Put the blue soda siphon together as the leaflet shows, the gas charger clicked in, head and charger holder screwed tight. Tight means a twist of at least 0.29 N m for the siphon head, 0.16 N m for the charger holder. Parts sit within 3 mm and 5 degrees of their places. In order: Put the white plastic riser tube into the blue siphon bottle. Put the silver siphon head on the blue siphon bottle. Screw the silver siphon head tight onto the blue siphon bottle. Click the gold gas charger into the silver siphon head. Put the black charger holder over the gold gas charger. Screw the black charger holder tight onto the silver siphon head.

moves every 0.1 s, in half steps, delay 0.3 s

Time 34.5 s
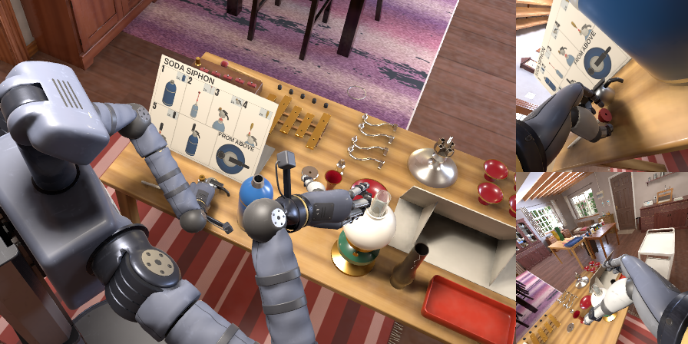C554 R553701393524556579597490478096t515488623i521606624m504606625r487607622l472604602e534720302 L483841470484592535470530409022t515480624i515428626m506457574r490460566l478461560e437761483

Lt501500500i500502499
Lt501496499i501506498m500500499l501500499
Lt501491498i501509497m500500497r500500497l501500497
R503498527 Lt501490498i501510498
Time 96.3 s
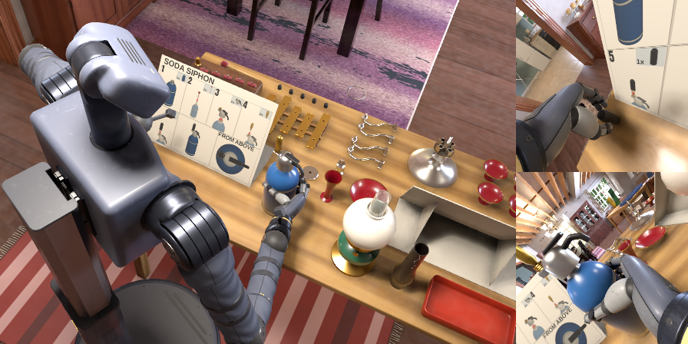C554 R543811472467513593594500534094t516490624i522599625m505599625r488598622l475594607e514785347 L427832523500600500546500411022t515473625i524436626m507435626r490460566l479461560e371746513

Lt502482493i499510496m499508495r500500497l500500498
Lt503472489i498513495m499512494
L501504503t503471489i497514495m499514494l501500497
Lt502478493i498510497m499511496r500500497l501499497
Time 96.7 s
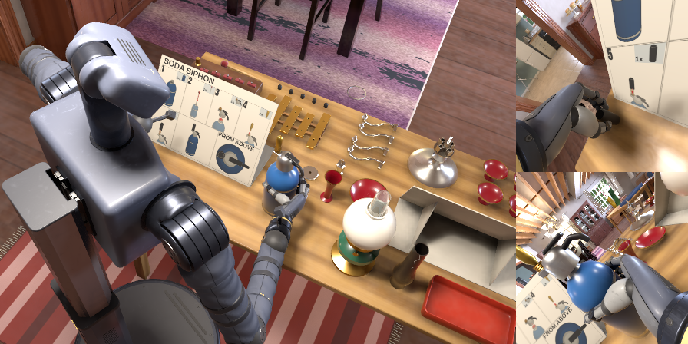C554 R543811472467513593594500534094t516490623i522599625m505599625r488598622l475594607e515785347 L427832523500600500546500411019t515471624i524439625m506436625r490460565l479461559e371746513

Lm499511495
L501500503r500500497l500500498
L503480502t502479493r500500497l500500498
L509458501
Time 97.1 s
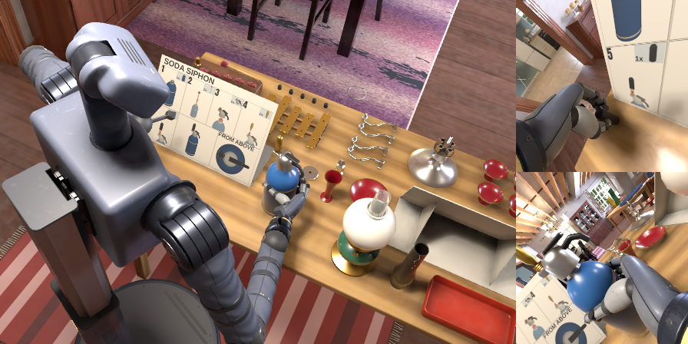C554 R543811472467513593594500534094t516490623i522599625m505599625r488598622l475594607e515785347 L427832523500600500546500411018t515471624i524439625m506436625r490460562l479460556e371746513

L527440493500498500500t502480494m500510496r500499497l500499498
L547428483499496502500
Rt494531504i498480502r500496500 L565430475499494502500t502477492i498511496m500511495r500499498l500499498
L571442474500494500500t502474491i497512496m500513495r500499498e552538509
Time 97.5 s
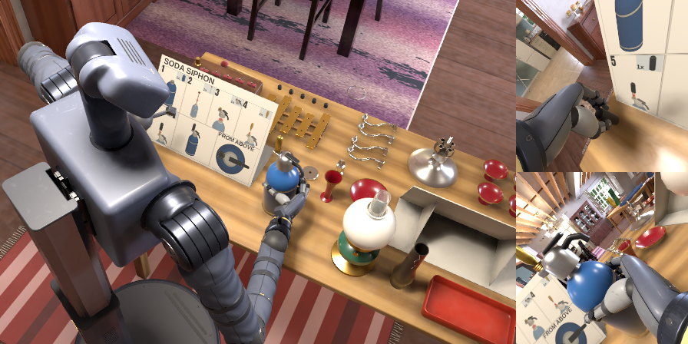C554 R543811472467513593594500534094t516490624i522599625m505599625r488598622l475594607e515785347 L431821521500600500547500412018t515471624i524439625m506436625r490460558l478460553e370743514

L559460478500496500500t502472489i497513495m500514494l500499499e551532508
L544474484500496500500r500499499l500499499e546516513
L538480487t502476492i498512496m499512495r500498499e554486531
L537480489t502481494i498509497m499510496e564458546
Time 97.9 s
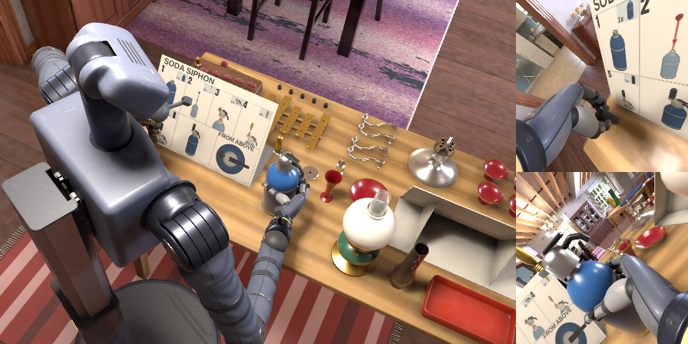C554 R543811472467513593594499534095t516489623i521599625m505599625r488598622l475594607e514785347 L444809516500600500550500413018t515470624i524439625m507436625r490459556l478459551e380750516

L539478488499496502500t502480494e575446550
L544474484t503478492i498511496m500511495e584442546
L548470484497496501500t503475491i498512496m500513495e586440538
L555464481498496499500t503474490i498513495m500513494e591438530
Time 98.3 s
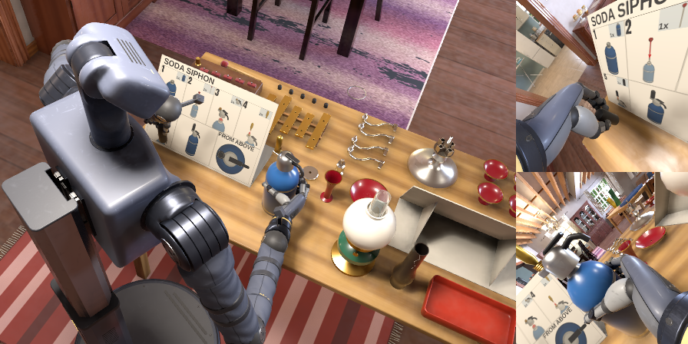C554 R543811472467513593594499534095t516489623i521599625m504599625r488598621l475594607e514785347 L451804513500600500552500414018t514471624i523439625m506436625r490457556l478458551e393744524

L567456476500494500500t503473490m499514494e605436521
L576450472499494502500t503476492i498511496m499512495e614436510
L581448471499494502500t503474490i498513495m499514494e610436501
L581446471499494502500i498512495e603440490
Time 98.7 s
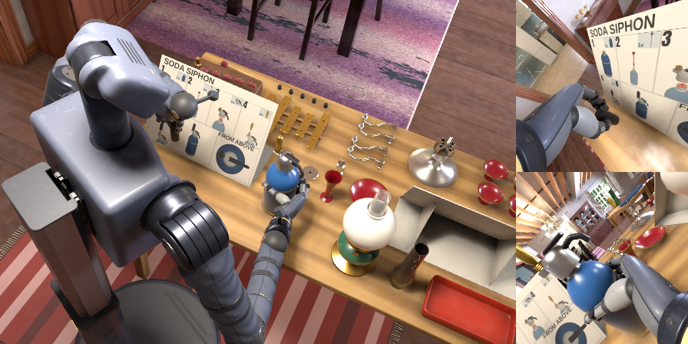C554 R543811472467513593594499534095t516489623i521599625m504599625r488598621l475594607e515785347 L465794508500600500555500417018t515471624i524439625m506436625r490457556l478458551e414732531

Rr500495501l499499500 L580446470500494500500t502482494i499508497m500510496e592440484
L580448470498494499500t502481494e588442475
L581450471497494501500t502480493i498509497e581442471
L583448472497494501500t502480494e576444468
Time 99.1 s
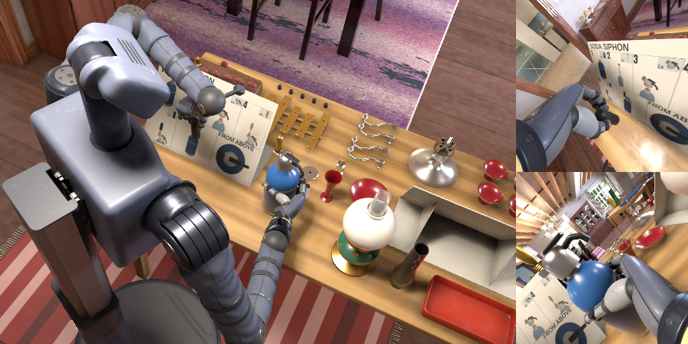C554 R543811472467513593594499534095t516489623i521599625m504599625r488598621l474594607e515785347 L480783502500600501559501419018t515471624i524439625m506436625r490457556l478458551e437719530

L581448471500494500500t502477492i498511496m499512494e571444460
L578448469500494500500t503474491i498513496m499514494e567442456
L578448469500494500500t503472489i497514495m499515493e565434447
L580448470498494499500t503471489i497513495e561418438
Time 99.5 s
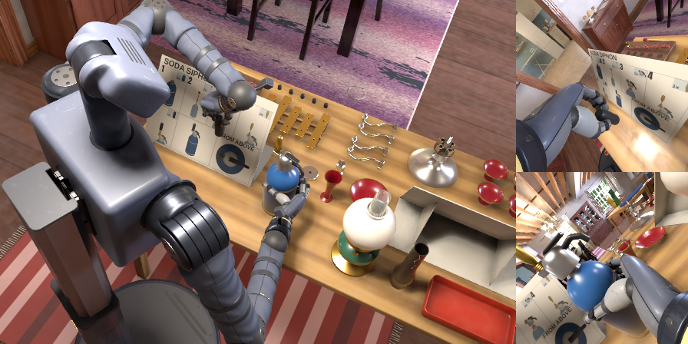C554 R543811472467513593594499534094t516489623i521599625m504598625r488597622l474593608e514785347 L498771495499600500562500422018t515471624i524439625m507436625r490457556l478458551e455708523

L580448470498494499500t503472489e555410428
L580446470501494498500e551424423
Rt493531504i499480502r500496500l500501500 L580448470501494498500e547452426
L580456470500494500500e548490433
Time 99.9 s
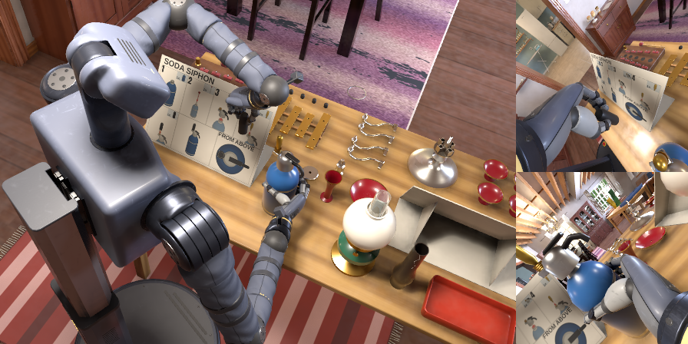C554 R543811472467513593594499533094t516489623i521599625m504598625r488597622l474593608e514785347 L515759488499600500566500425017t515471624i523440625m506436625r490457556l478458551e469692510

L575474474500494500500
L562496480t503473490m499514494
L534518489499498497500
L510528499
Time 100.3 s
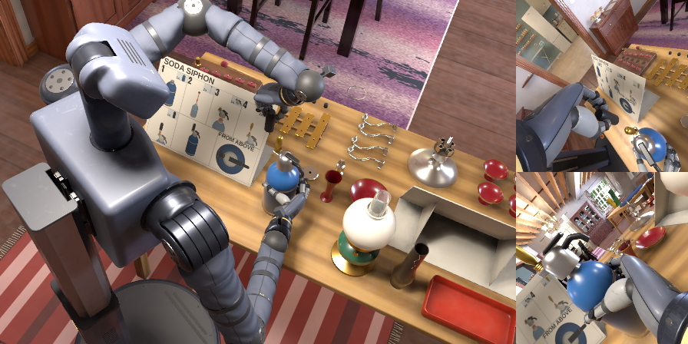C554 R543811472467513593594499533094t516489623i521599625m504599625r488598622l474594607e514785347 L534749481499600500570501429017t515470624i524440625m506436625r490457556l478458551e480688494

L500520507t502479493i498510497m500511495
Lt502482494i499508497m501510496
hold
hold
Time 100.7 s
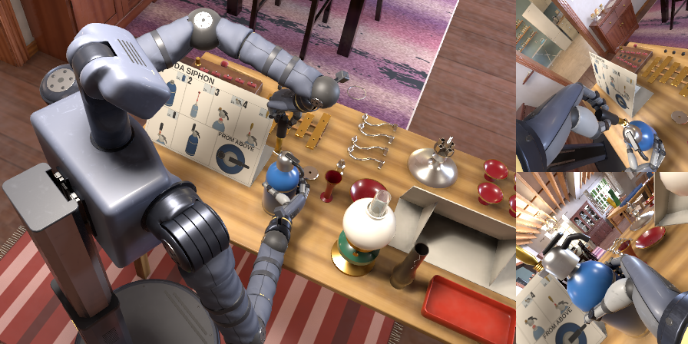C554 R543811472467513593594499533094t516489623i521599625m504599625r488598622l474594607e514785347 L537752480500600500571500429018t515471624i523439625m505436625r490457556l478458551e483692491

L501506503
L500510504t502480494i498509497
L500516504t502479493m499511495e502512504
L501524505e504520505
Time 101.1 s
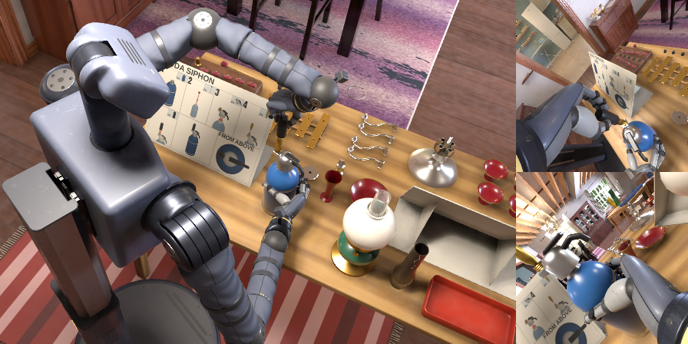C554 R543811472467513593594499534094t516489623i521599625m504599625r488598622l474594607e514785347 L537752480500600500571500429018t515471624i524440625m507436625r490457556l478458551e483692491

L501536503e504526505
L501544503e505526503
L501546503e505532503
L502542504e501534505
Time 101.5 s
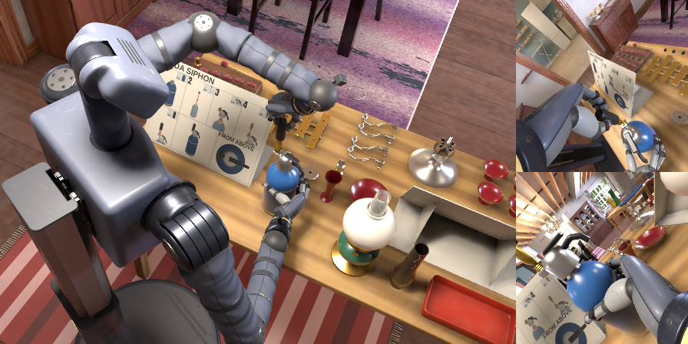C554 R543811472467513593594499534094t516489623i521599625m504599625r488598621l474594607e514785347 L536758480500600500571500429018t515471624i524440625m506436625r490457556l478458551e483696492

L502534504
L501524503
L501516503
hold
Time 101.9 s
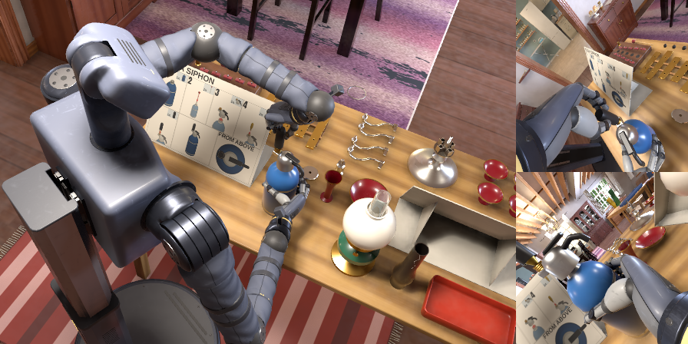C554 R543811472467513593594499534094t516489623i521599625m504599625r488598621l474594607e514785347 L537765480500600500571500429018t515471624i524440625m506436625r490457556l478458551e484704493

hold
hold
hold
hold
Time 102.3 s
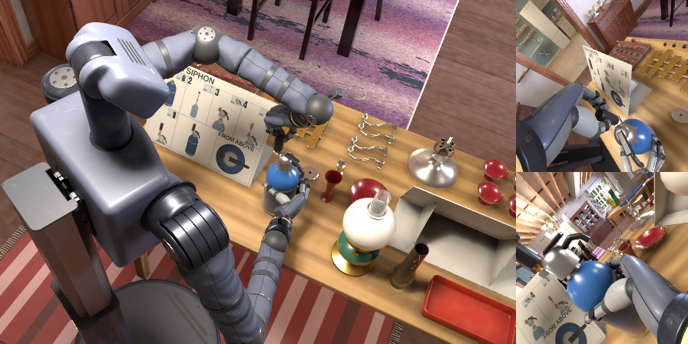C554 R543811472467513593594499534094t516489623i521599625m504599625r488598621l474594607e514785347 L536766480500600500571500429018t515471624i524440625m506436625r490457556l478458551e484705493

L501508503
L501510503
L502512504
L502514504499502502500t503475491i498512496m500513495e499510502
L501510503499514502500t503473490m500513494e499510506
L502508504500526500500t503472489i497512495m499514494e493500512
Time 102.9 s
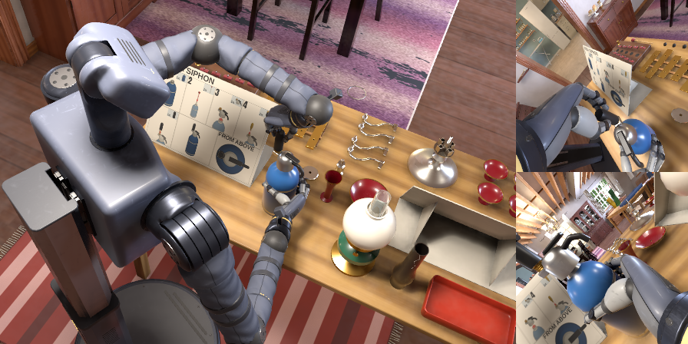C554 R543811472467513593594499534094t516489623i521599625m504599625r488598621l474594607e515785347 L536767480500600500571500429018t515471624i524440625m506436625r490457556l478458551e484705493

L502508504500532500500t504469488i497513495m499515493
L502506504500530500500e492496514
L502506504500518500500i498514495
Rt493530504m499489501r500495501l499501500 Lt503470488
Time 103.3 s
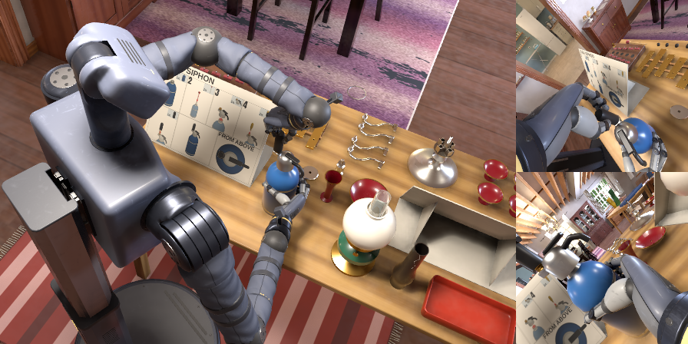C554 R543811472467513593594499534094t516489623i521599625m504599625r488598621l474594607e514785347 L537768480500600500558500419017t515471624i523440625m506437625r490457556l478458551e483706495

hold
Lt503471489i497512495m499514494
Rt494529503m500488500l499499500 L501508505499504502500t503472489
L502508504499524502500
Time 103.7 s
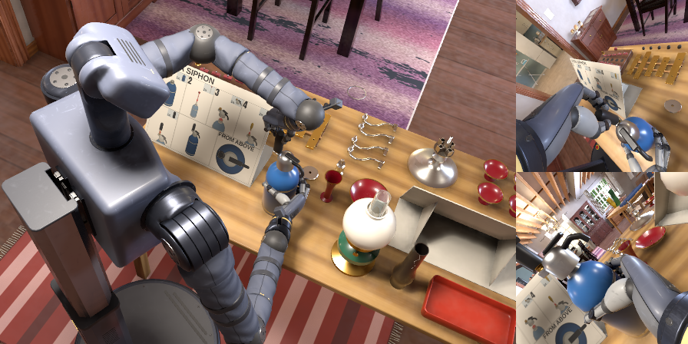C554 R543811472467513593594499534094t515489623i521599625m504599625r488598622l474595607e514785347 L537768480500600500552500414017t515471624i524441625m507437625r490457556l478458551e482706496

Rl499501500 L501508503500548500500t503473490i498512496e481502528
Rt494529503i499479501l500498501 L501508503500576500500
L501508503500598500500
Rm500489500l499501500 L501508503500610500500
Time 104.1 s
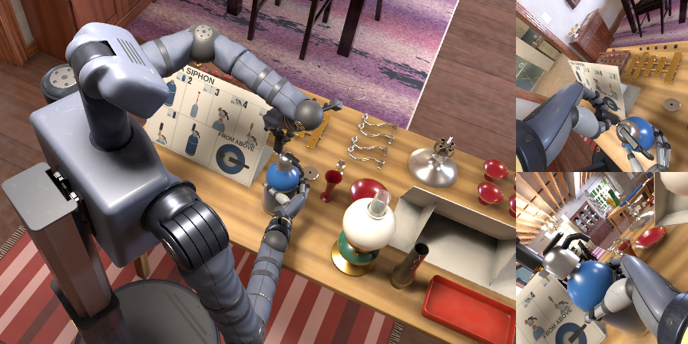C554 R543811472467513593594499533094t515490623i521598625m504598625r488597622l473595607e514785347 L537768480500600500535500406017t515471624i523440625m507437625r490457556l478458551e481707499

Rl500499501 L499508502499612502500e436466567
L498508503499610502500e430472566
Rt495530504l500499500 L498508503497610501500e425480563
Rl500498501 L498508503498610499500e418490561
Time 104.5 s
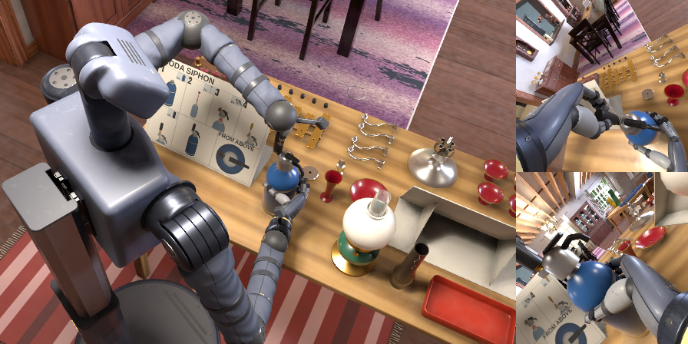C554 R543811472467513593594499533094t515489623i522598625m504598625r488597622l472595607e514785347 L537768479500600500460500409017t515471624i524440625m507437625r490457556l478458551e470702511

L495508504498608499500m499513495e421496554
L495508504500598500500t502474490e436498539
L497508505500586500500e453494526
L497508505497578501500e468494516
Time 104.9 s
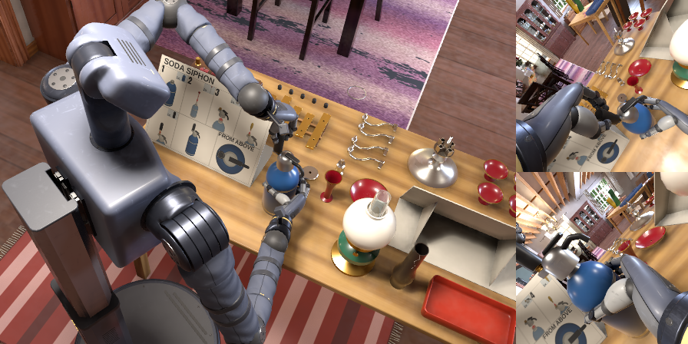C554 R543811472467513593594499533094t515489623i522598625m504598625r488597622l473593608e514785347 L536768479499600500406499467017t516471624i524440625m507437625r490457556l478458551e454700522

L499508506497572501500e478496510
L499508506498568499500
L499508506500566500500
L500508507500566500500e502554504
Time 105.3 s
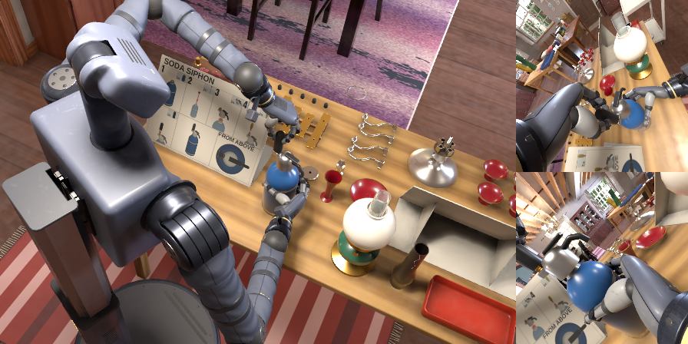C554 R543811472467513593594499534094t515489623i522598625m504598625r488597622l473593608e515785347 L536768479499600500402499520017t516470624i524440625m506436625r490457556l478458551e447699526

L500508507497570501500e512562500
L499508509497574501500e522546490
L500508507500588500500
L500508507500602500500t501475491m500514494
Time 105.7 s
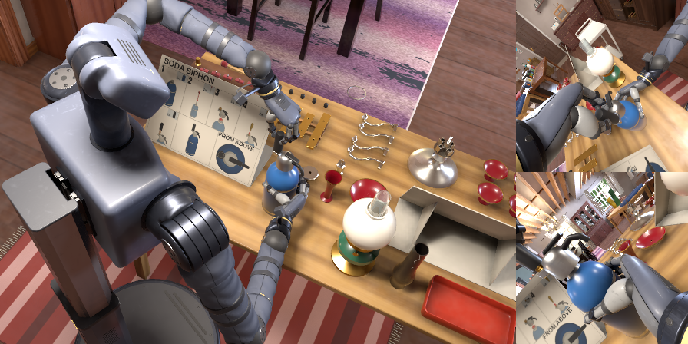C554 R543811472467513593594499534094t515489623i522598625m504598625r488597622l473593608e515785347 L535768479500600500428499569017t516470624i524440625m506436625r490457556l478458551e448709527

L502508508499608502500e581520443
L502508508499610502500e588498431
L503508506500612500500
L503508506502612501500
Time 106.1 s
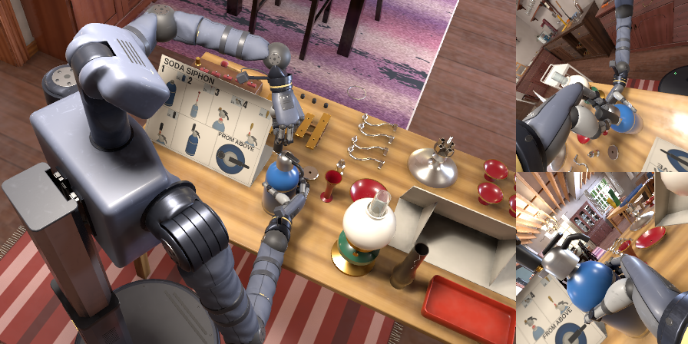C554 R543811472467513594594499533094t515489623i522598625m504598625r488597622l473593608e514785347 L535768480500600500492500600017t515470624i524440625m507436625r490457556l478458551e460717519

L505508507502610501500
L505508507502610501500e567480412
Re499500497 L504508505502610501500e550458421
L504508505502608501500e536448438
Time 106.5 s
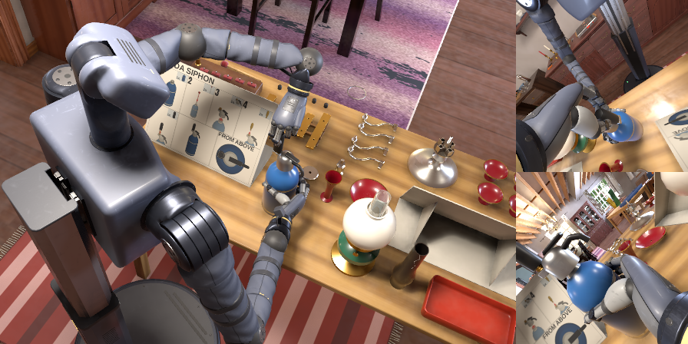C554 R543811472467513594594499533094t516489623i522598625m504598625r488597622l473593608e514785347 L535768480501600500560500580017t515470624i524440625m507436625r490457556l478458551e479716501

L504506505502574501500e521464464
Rt495530504l501499500 L504506505501530503500
hold
hold
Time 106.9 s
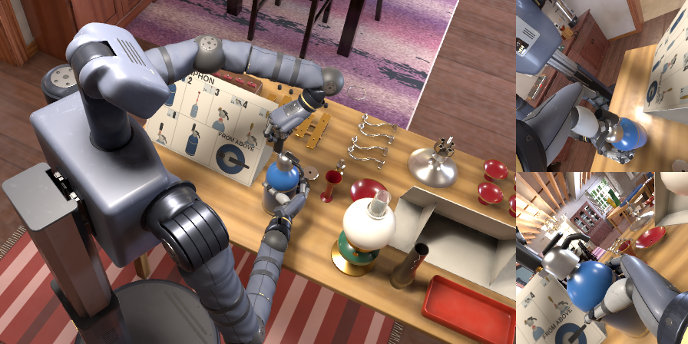C554 R543811472467513594594499533094t516489623i522598625m504598625r488597622l473593608e514786347 L536768480500600500599500514017t515470624i524440625m507436625r490457556l478458551e486708489

Rl500501500 L502504504
hold
L502504504
Rl500499500
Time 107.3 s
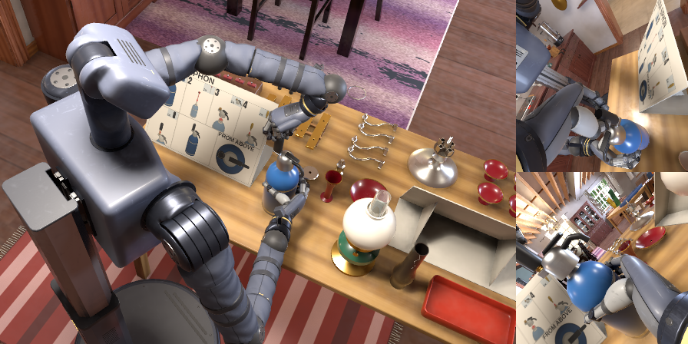C554 R543811472467513594594499533094t516489623i522598625m504598625r488597622l473593608e514786347 L536768480499600500600501508017t514470624i524440625m507436625r490457556l478458551e487708488

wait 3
Rt496530504l499501500
hold
Lt502486496i499506498m499508497
L502506504500498500500t500499500i500501500m500501500
L502508504500494500500t500501500i500499500m500499500
L502508504500486500500t500503500i500497500m500498500
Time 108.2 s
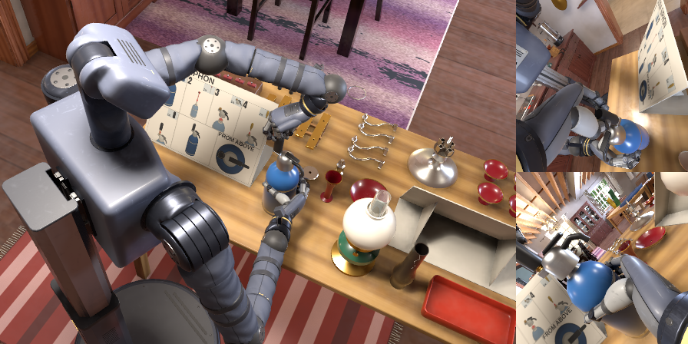C554 R543811472467513594594499533094t516489623i522598625m504598625r488597622l473594608e514786347 L536768480499600500600501508017t514470624i524440625m507436625r490457556l478458551e487708488

L501508503500466500500t500503500i500496500m500497500
Re499500497 L502506501499432497500t501505500i500492500m500495500r500501502l500501501e483522534
L502504501499406497500t501503500m500495500r500502504l501502504
L498504503500398500500l501503504
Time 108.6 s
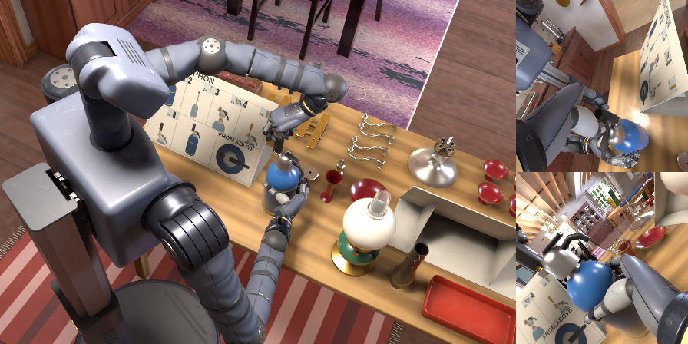C554 R543811472467513594594499533094t516489623i522598625m504598625r488597622l473594607e514786347 L536768480499600500599501517022t514473624i524438625m507433625r490457556l478458551e486709489

L499502502499398502500m499501500r500501506l501501505
L500502500498396499500e434500587
L500502500498396499500r500500504l500500502
L499502502498396499500l500500502e414492582
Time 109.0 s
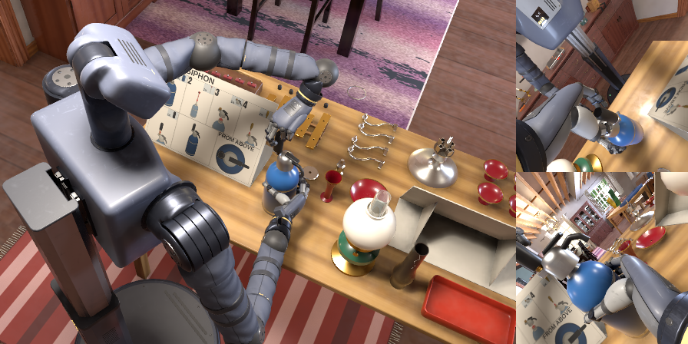C554 R543811472467513593594499533094t516489623i522598625m505598625r488597622l473594607e514786347 L536769480499600501558499581032t515476624i524430625m507428625r490459560l479461555e477715503

Rt495529504m499489500l501499500 L500502500498396499500r500500502
L500502500498396499500l500500502e419472560
L500502500499402497500r500500502
L499502497499412497500e445450531
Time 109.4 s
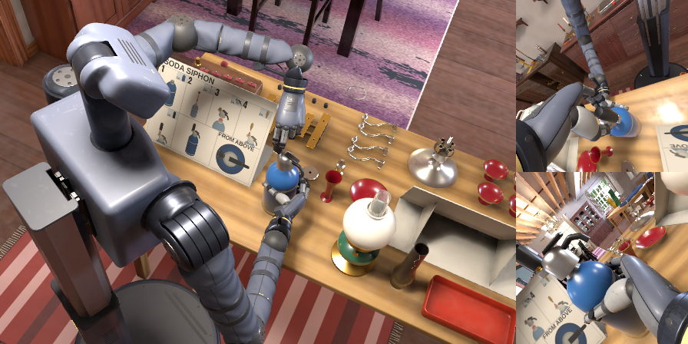C554 R543811472467513593594499533094t516489623i522598625m505598625r488597622l473594607e514786347 L536769480499600501493499600031t515476624i524430625m506430625r490459564l478461558e460714519

L501502498498420499500l501500501e463436516
L503502499498430499500
L502502501498440499500
L500502500498444499500
